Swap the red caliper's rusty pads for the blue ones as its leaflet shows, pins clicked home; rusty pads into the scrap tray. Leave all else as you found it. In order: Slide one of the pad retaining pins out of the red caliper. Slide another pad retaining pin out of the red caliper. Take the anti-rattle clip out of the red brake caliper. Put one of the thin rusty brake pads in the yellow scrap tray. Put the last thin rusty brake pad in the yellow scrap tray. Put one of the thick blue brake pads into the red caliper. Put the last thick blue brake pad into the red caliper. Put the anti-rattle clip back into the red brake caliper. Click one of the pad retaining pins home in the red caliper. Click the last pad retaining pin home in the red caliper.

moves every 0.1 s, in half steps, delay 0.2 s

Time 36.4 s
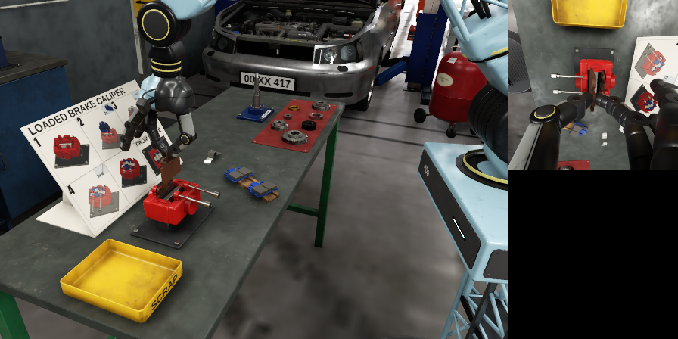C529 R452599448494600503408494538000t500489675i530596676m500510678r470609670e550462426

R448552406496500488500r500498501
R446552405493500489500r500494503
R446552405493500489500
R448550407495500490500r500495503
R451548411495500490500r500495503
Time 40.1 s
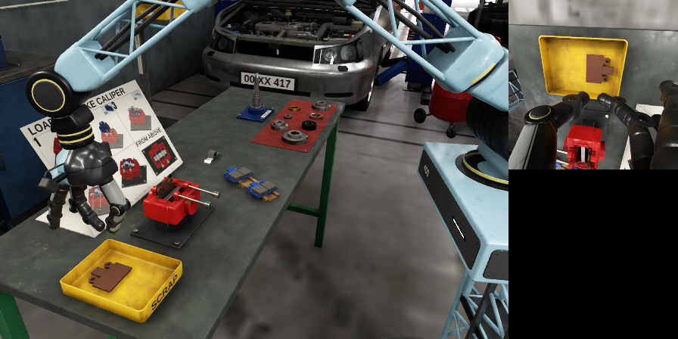C529 R428620415510599496408511537012t500482676i530612667m500517678r470616664e520491415

R551478613506500513500i500508494
R551478613506500513500r500502498
R552478612506500513500r500502498
R550480606506500513500r500503497
R540490590505500510500i500501498
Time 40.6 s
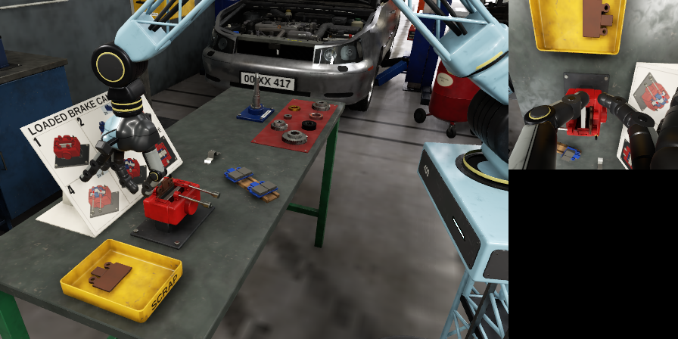C529 R439615440499600500407499537012t500481676i530624658m500517678r470622659e530479423

R529506569504500508500
R518526540502502505500i500503497r500504496
R509538518i500503497
R502544505i500503497
R500540500i500503497
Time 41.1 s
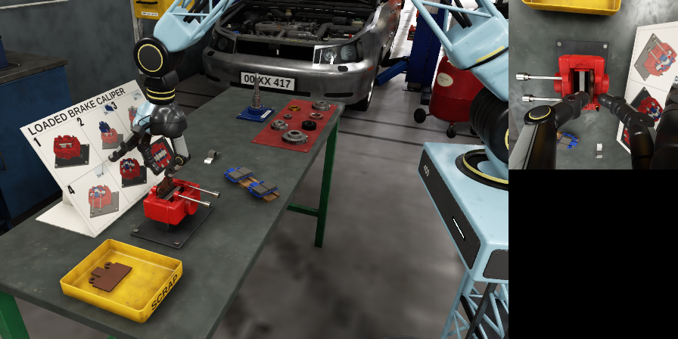C529 R447616458491600503408491538012t500481676i530621660m500517678r470622659e538473432

R500524500i500503497
Ri500503497
hold
Ri500506494
hold
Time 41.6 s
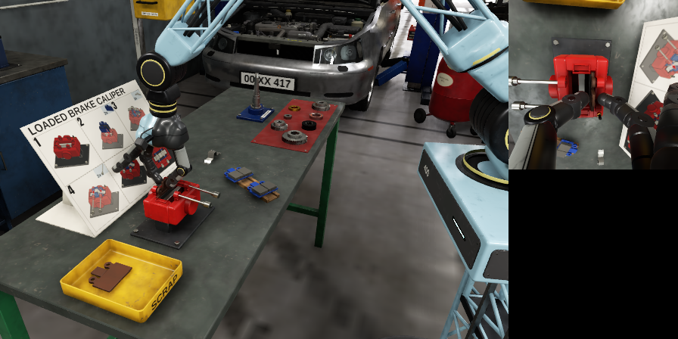C529 R447623459492600503408491538012t500481676i530618663m500517678r470622659e535476432

Rt500503500m500496500r500502498
Rt500505500m500495500
Rm500495500
Rt500505500m500495500r500503497
Rt500505500m500495500
Rt500503499m500494498
Rt500510495i500503498m500482491r500501499
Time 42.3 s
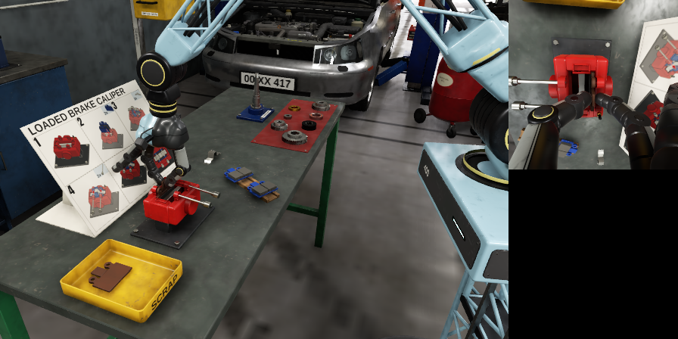C529 R447622458492600503408491538003t500486676i530619662m500512678r470621660e535476432

Rt500518490i500499501m500470483r500497502
R500490500t500521489i500495504m500468481r500494505
R500468500t500521489i500492506m500467481r500494505
R500448500i500492506r500496503
R502436501i500494504r500496503
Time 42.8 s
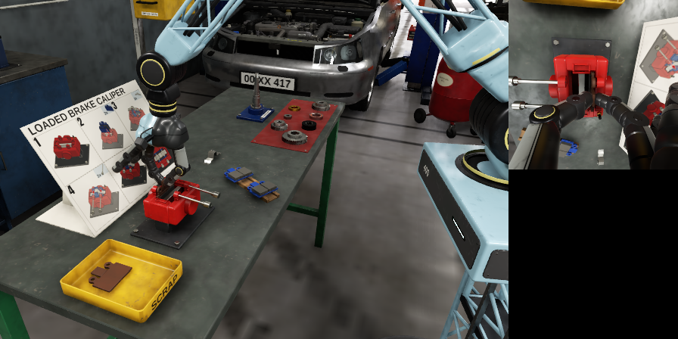C529 R447620458492600503408491538000t500488675i530615665m500510678r470613667e536475432

R501430498i500494504
R501420498
R500426487i500495503r500498501
R501448468499500496500
R500482441496500492500
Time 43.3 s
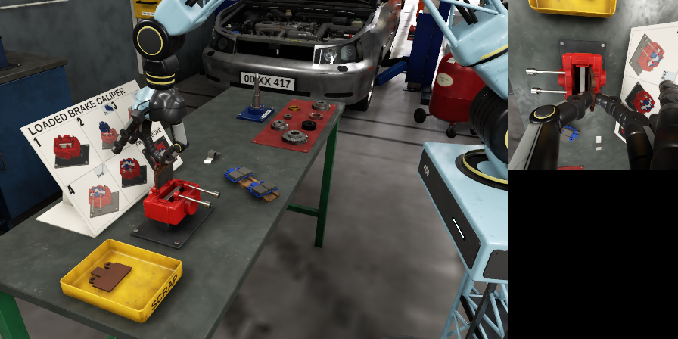C529 R447604458491600503408491538000t500488675i530607671m500510678r470609670e542469431

R500508411495498490500i500497502r500497502
R502524392496500488500
R504528381496500486500
R503528378495500485500
R503530378494500487500t500520490i500501499r500500499
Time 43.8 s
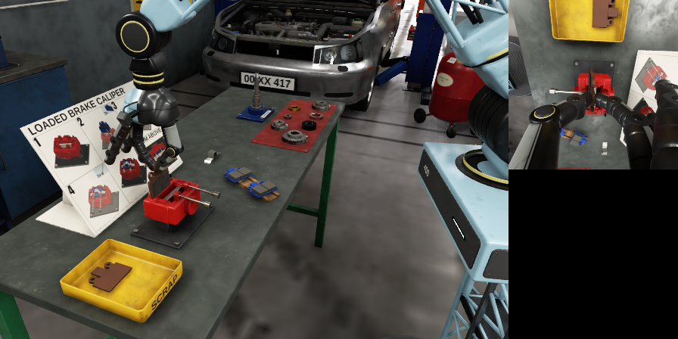C529 R447603439498600501408498538000t500488675i530603673m500510678r470605672e543468424

R502528380494500487500
R503528378494500487500i500500499r500499500
R503534389494500487500i500498501r500494503e470530453
R502546405495500490500i500496502r500493503
R502554433496500494500i500495502r500494503
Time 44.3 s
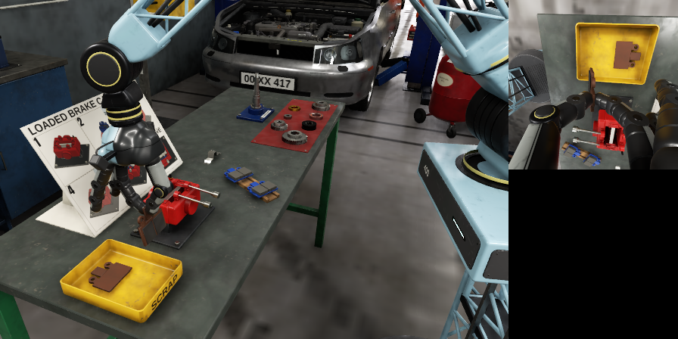C529 R448611408510599496408511538000t500488675i530602673m500510678r470604672e536473413

R502554463497498497500i500497501r500495502
R502538488i500497501
hold
hold
hold
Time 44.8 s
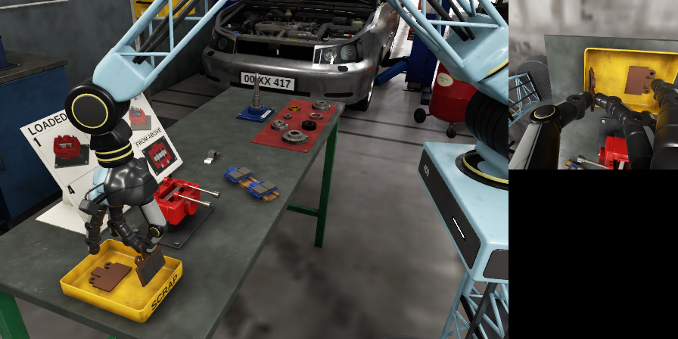C529 R449622396515599494408516537000t500488675i530597675m500510678r470595676e529481406

hold
R500516500500502500500
R500532500
R500544500
R500544500
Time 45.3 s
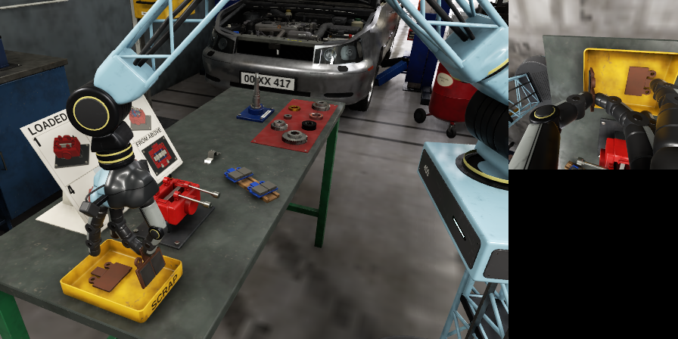C529 R449624396514599494409516538000t500488675i530596676m500510678r470594676e528481406

R502538501
R502532501
R500518500
hold
hold
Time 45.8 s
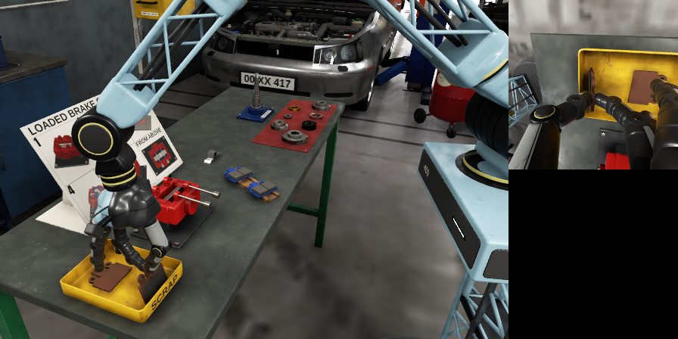C529 R449635396515599494409516538000t500488675i530596676m500510678r470594676e524487406

Rt500516493i500499501m500475487
R497498501t500505498i500499500m500491497
R487494506t500499500i500500499m500500501
R475488510i500501500m500501500
R475476512t500500499i500501500
R485460507t500500499m500500498
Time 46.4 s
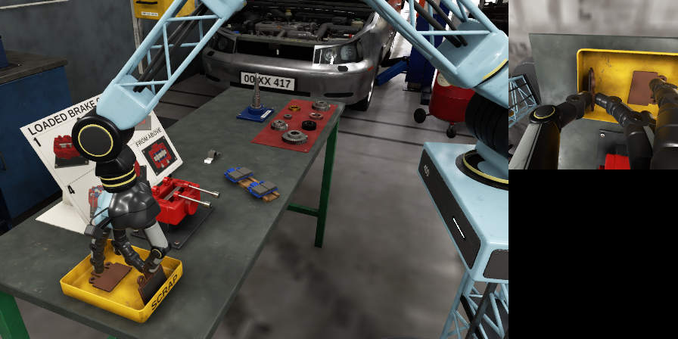C529 R447634396514599494409515538002t500486676i530595676m500512679r470594676e523488406

R495434507500502500500t500497500m500502499
R503416510502506501500t500493501i500511494m500507500r500511494
R515410524504516499500t500489501i500517490m500510501r500517491
R530418542510526497500t500488500i500519488m500511500r500517490
R544440566513538494500t500487500i500517488m500512500r500515490
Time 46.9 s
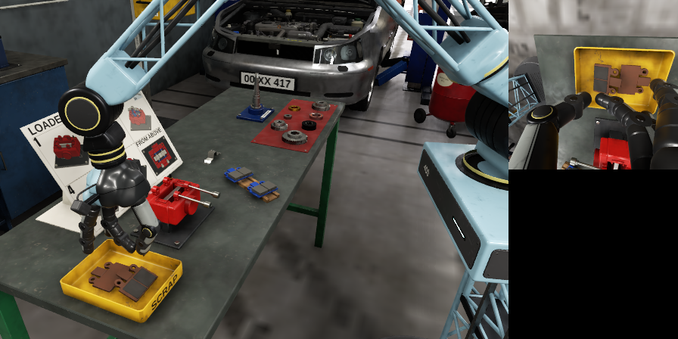C529 R445619399514599494410515540010t500482676i530602673m500516678r470600673e529480407

R553464584515548493500t500487500m500512500r500513491
R562490596516556491500t500487500i500507494m500512500r500510493
R564504601517560489500t500488500i500504497m500511500r500506495
R566512602515560486500t500488500m500511500
R565512604514560484500t500488500i500501499m500511500r500502498
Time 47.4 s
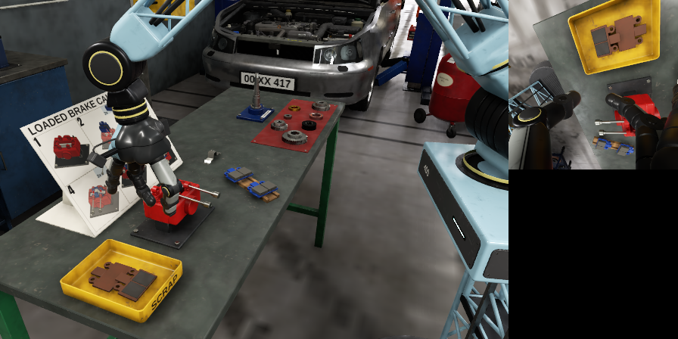C529 R457609418517598499433512573047t500464676i530623659m500534678r470623659e538472408

R564512603512560483500t500488500m500512500r500503497
R565514604513560481500t500488500i500501499m500512500
R563514605511558481500i500504496
R565514604507558479500i500504496
R565514605505560480500
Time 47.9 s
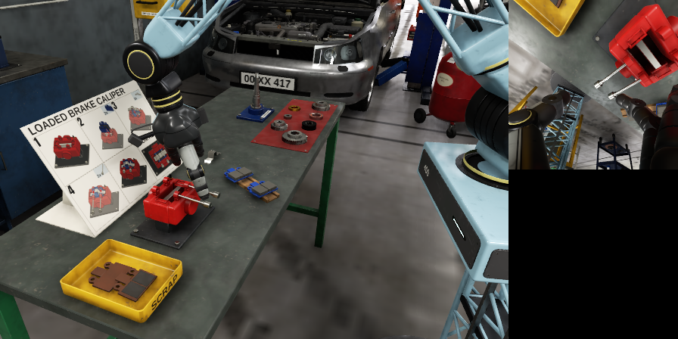C529 R474612443530595498481509598081t500447676i530622659m500551678r470622659e536473413

R565514605503560480500
R565514605501560479500i500503497
R565514605498558480500i500503497
R565518604498558480500
R562524600496556482500
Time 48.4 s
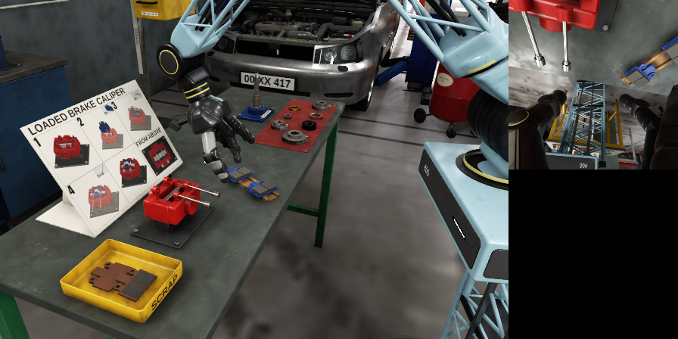C529 R488615467540590483529505596087t500444676i530621660m500554678r470622659e531478425

R556542589495550483500i500503497
R549558579494542487500
R536574555494530492500
R523580536498520495500i500503497
R511570517499510497500
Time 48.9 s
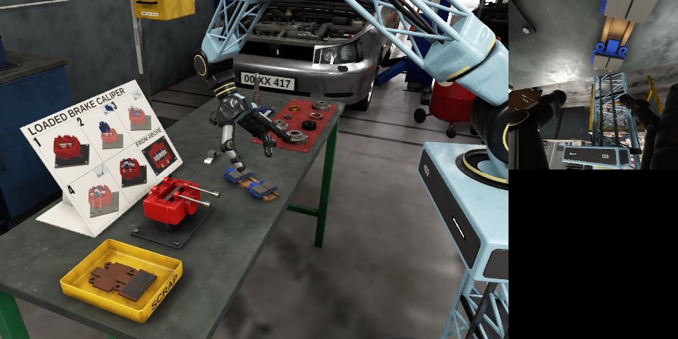C529 R504625492540582459571501571087t500444676i530620661m500554678r470622659e524494449

R506554506i500503497
R502528501i500503497
R500510500502500501500i500506494
hold
hold
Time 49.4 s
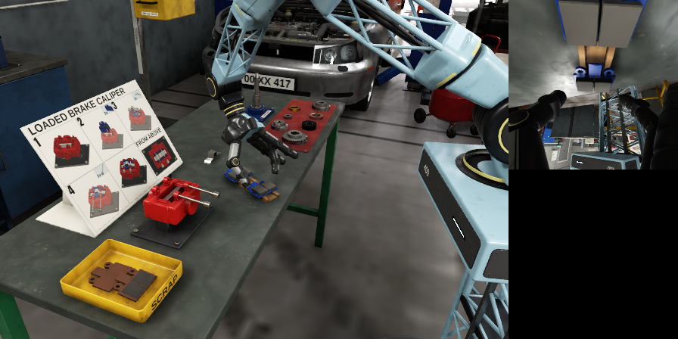C529 R506639495539581455575500566087t500444676i530618663m500554678r470622659e520502454

R502500501
hold
hold
hold
hold
R500514500
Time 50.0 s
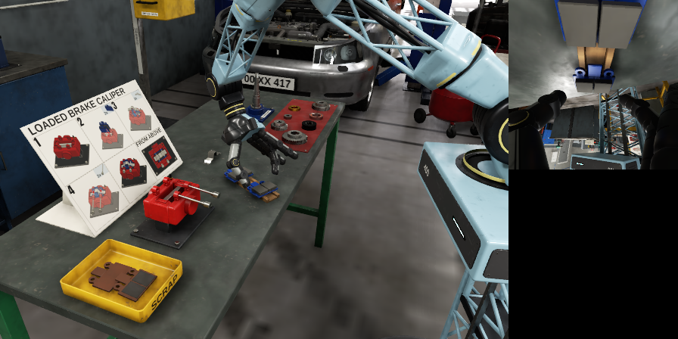C529 R506639495539581456575500566087t500444676i530619662m500554678r470622659e520501454

R501530503
R501538504
R499536504
R500530500
R501526498
R500516500
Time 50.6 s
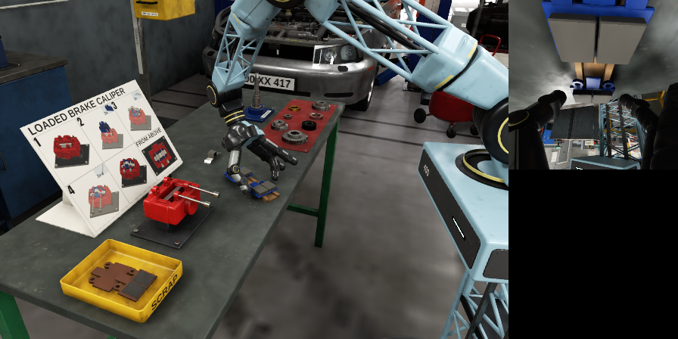C529 R506645496539581456575500566087t500444676i530619662m500554678r470622659e518506456

hold
hold
Ri500507494
Ri500507493
Ri500505495
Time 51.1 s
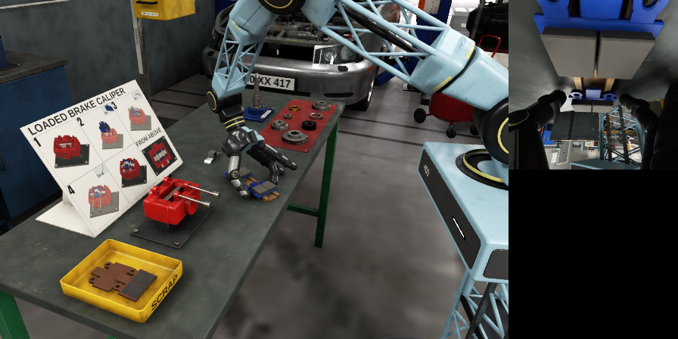C529 R506649496539581456575500566087t500444676i530619662m500554678r470622659e517508456

Ri500503497
Ri500505496
R498498499
Ri500502498
hold
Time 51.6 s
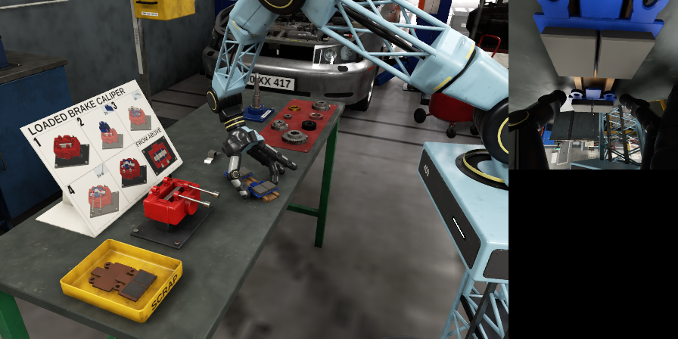C529 R506649496539581456575500566087t500444676i530623659m500554678r470622659e517508457

hold
Rt500503500m500497500r500503498
Rt500505500m500495500
Rm500495500
Rt500505500m500495500
Rt500505500m500495500
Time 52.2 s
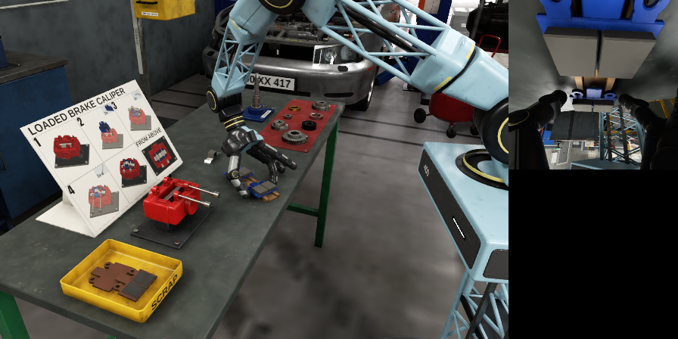C529 R506648495539581456575500566081t500447676i530625657m500551678r470624658e517508456

Rt500505500m500495500
Rt500505500m500499500
Rt500508499i500497503m500487498r500497502
Rt500517498i500493506m500473495r500493506
Rt500524495i500493506m500462490r500492506
R499494497503494503500i500492506r500492506
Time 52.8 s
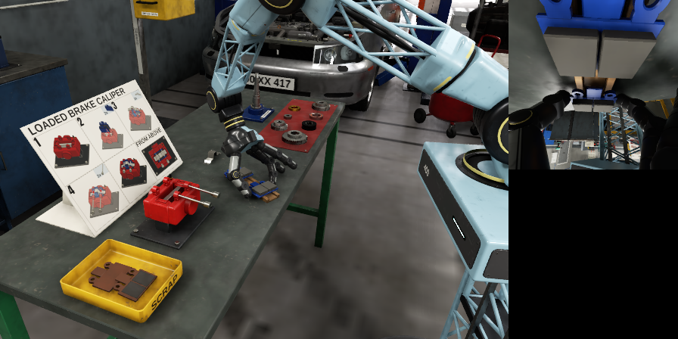C529 R506648495539581456575500566072t500452676i530624657m500547678r470624658e517508456

R492484493508484507500t500526495i500492506m500462490r500492506
R482472485516468516500i500492506r500492505
R474466476520454526500t500525495i500492505r500492505
R471462473524444534500i500492505r500492505
R473462474523440538500i500492505r500493504
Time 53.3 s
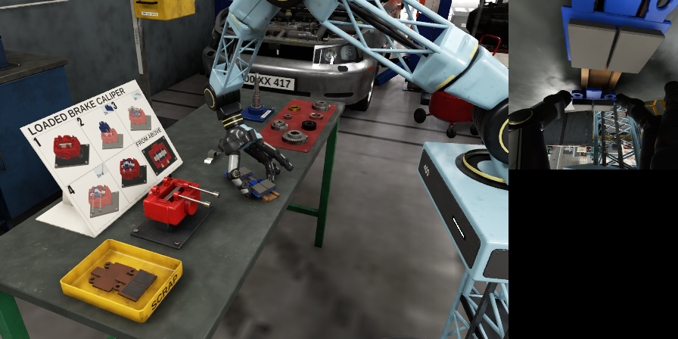C529 R505646494538585464568500573069t500453676i530612667m500545678r470611667e518503451

R475466474518438538500i500492504r500492504
R481470476515438541500r500493504
R484474480511442540500
R489478483506448538500i500495502r500495503
R490484486501452534500
